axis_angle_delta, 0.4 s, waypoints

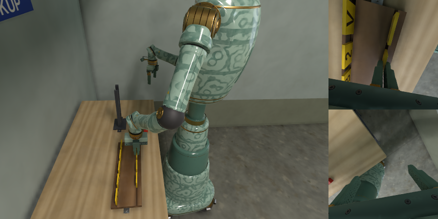R 374 -293 946, 0 0 -100, 0 -100 0, 110. L 252 290 812, 0 1 -100, -92 -39 -1, 5. Base. Camera -42 914 1574, 20 -79 -58, -96 -28 5

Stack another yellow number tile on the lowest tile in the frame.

right position: 0.0 -0.1 0.1
left position: 1.2 -0.7 8.0; rotation: 0.46 0.79 0.40 0.1; gripper: 0.0
base: 0.0 0.0 0.0
